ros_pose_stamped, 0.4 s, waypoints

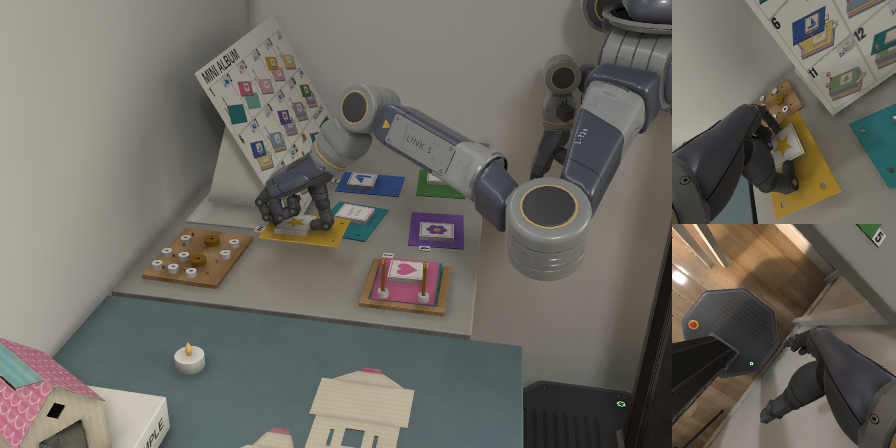R 103 -169 762, -65 4 -76, 76 7 -64, 96, tips 15 -12 123, 21 106 124, 4 106 125, -13 107 122, -28 104 102. L 547 260 857, 0 0 -100, -100 4 0, 28, tips 16 -18 107, 16 -77 108, 6 -44 63, -10 -42 56, -22 -42 51. Base. Camera 273 1249 1401, 19 -87 -46, -98 -21 0
right_pose: {position: {x: 0.1025, y: -0.1687, z: 0.7617}, orientation: {x: -0.644, y: -0.682, z: 0.220, w: 0.267}}
right_gripper: {position: 0.0960}
right_thumb: {thumb_x: 0.0149, thumb_y: -0.0120, thumb_z: 0.1231}
right_index: {index_x: 0.0211, index_y: 0.1057, index_z: 0.1242}
right_middle: {middle_x: 0.0039, middle_y: 0.1063, middle_z: 0.1253}
right_ring: {ring_x: -0.0125, ring_y: 0.1067, ring_z: 0.1216}
right_little: {little_x: -0.0282, little_y: 0.1044, little_z: 0.1022}
left_pose: {position: {x: 0.5471, y: 0.2603, z: 0.8574}, orientation: {x: -0.692, y: 0.722, z: 0.000, w: 0.001}}
left_gripper: {position: 0.0283}
left_thumb: {thumb_x: 0.0157, thumb_y: -0.0176, thumb_z: 0.1070}
left_index: {index_x: 0.0159, index_y: -0.0773, index_z: 0.1079}
left_middle: {middle_x: 0.0065, middle_y: -0.0444, middle_z: 0.0632}
left_ring: {ring_x: -0.0096, ring_y: -0.0416, ring_z: 0.0561}
left_little: {little_x: -0.0219, little_y: -0.0417, little_z: 0.0511}
base: {forward: 0.0000, left: 0.0000, turn_left: 0.000}

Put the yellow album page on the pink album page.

right_pose: {position: {x: 0.1024, y: -0.1687, z: 0.7616}, orientation: {x: -0.644, y: -0.683, z: 0.219, w: 0.267}}
left_pose: {position: {x: 0.5204, y: 0.2616, z: 0.8868}, orientation: {x: -0.605, y: 0.797, z: 0.000, w: 0.001}}
left_gripper: {position: 0.0134}
left_thumb: {thumb_x: 0.0160, thumb_y: -0.0256, thumb_z: 0.1052}
left_index: {index_x: 0.0172, index_y: -0.0685, index_z: 0.1060}
left_middle: {middle_x: 0.0065, middle_y: -0.0449, middle_z: 0.0627}
left_ring: {ring_x: -0.0102, ring_y: -0.0426, ring_z: 0.0556}
left_little: {little_x: -0.0216, little_y: -0.0417, little_z: 0.0508}
